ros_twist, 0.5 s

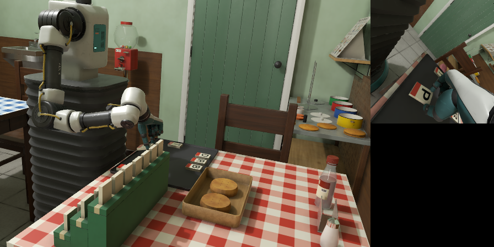R 383 -127 61, 19 7 -98, -5 100 6, 19, tips 15 22 124, 15 67 125, 7 44 65, -10 42 58, -22 41 53. Base. Camera 853 -1178 498, -29 91 -29, 94 33 7

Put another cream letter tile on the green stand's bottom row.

twist: {linear: {x: 0.013, y: -0.123, z: 0.031}, angular: {x: 0.10, y: -0.69, z: 0.06}}
gripper: {position: 0.004}
thumb: {thumb_x: 0.000, thumb_y: 0.000, thumb_z: 0.000}
index: {index_x: 0.000, index_y: 0.000, index_z: 0.000}
middle: {middle_x: 0.000, middle_y: 0.001, middle_z: -0.005}
ring: {ring_x: 0.000, ring_y: 0.003, ring_z: -0.004}
little: {little_x: -0.001, little_y: 0.002, little_z: -0.002}
cmd_vel: {linear: {x: 0.000, y: 0.000}, angular: {z: 0.000}}
